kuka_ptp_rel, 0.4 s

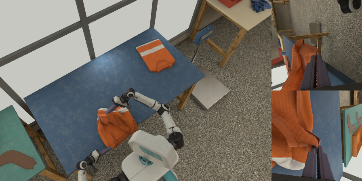R joints 60 26 -42 86 -92 76 -116, 559 -4 137, 14 77 -62, 28 57 77, 4. L joints -5 53 -7 121 -74 66 -152, 340 134 22, 7 -88 -47, -9 47 -88, 3. Torso joints 277. Base. Camera -87 248 1684, 38 -31 -87, -59 -80 3

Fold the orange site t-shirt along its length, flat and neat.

R: PTP_REL {A1 1.79, A2 0.33, A3 -1.21, A4 2.30, A5 -1.69, A6 1.26, A7 0.80}
R: GRIP(3.5)
L: GRIP(1.2)
